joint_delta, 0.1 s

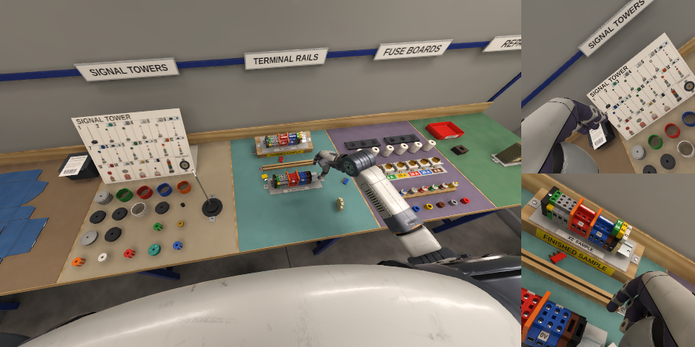R joints 3 39 -8 106 34 -60 23, 532 -321 99, 7 16 -98, 100 -5 7, 37, tips 13 11 124, 15 84 125, 7 43 74, -10 40 66, -21 39 60. L joints -44 83 90 108 92 -99 12, 378 506 522, 0 0 -100, -100 0 0, 96, tips 15 12 123, 21 -106 124, 4 -106 125, -13 -107 122, -28 -104 102. Torso joints 821. Base. Head -9 54. Camera 121 -10 702, 58 -9 -81, -15 -99 0

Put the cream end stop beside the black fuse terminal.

R393534564577485490545501t501499500m500500500r500500500l500500500 L499500499500499501500500 B500500500 E501500
